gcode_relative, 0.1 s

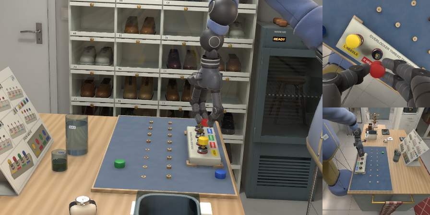R 510 -118 132, 0 0 -100, 58 -81 0, 22, tips 0 -23 177, 15 20 178, -15 23 178. Camera 563 1376 610, 6 -96 -29, -100 -8 4

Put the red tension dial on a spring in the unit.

G91 G1 X2.6 Y2.4 Z-5.3 A0.0 B0.0 C0.0 S6.7
